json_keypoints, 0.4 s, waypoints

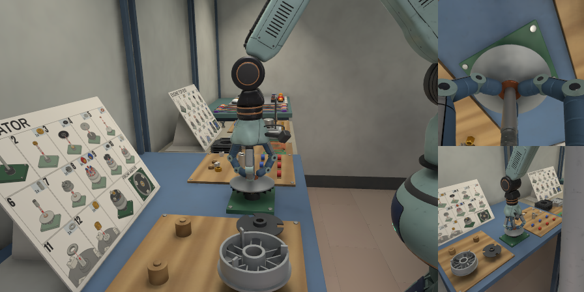R 387 138 56, -1 0 -100, 64 77 -1, 22, tips 0 -21 132, 16 9 133, -16 9 133. Base. Camera 97 789 342, 48 -83 -27, -87 -49 -4
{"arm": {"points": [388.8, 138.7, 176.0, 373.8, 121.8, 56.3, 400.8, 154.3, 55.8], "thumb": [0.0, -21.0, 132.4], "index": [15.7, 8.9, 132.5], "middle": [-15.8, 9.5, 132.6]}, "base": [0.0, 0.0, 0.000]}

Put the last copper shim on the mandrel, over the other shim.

{"arm": {"points": [388.7, 138.2, 176.7, 368.5, 114.8, 57.0, 406.5, 160.5, 56.4], "thumb": [0.0, -28.9, 132.4], "index": [25.6, 14.7, 132.5], "middle": [-24.6, 15.2, 132.6]}}
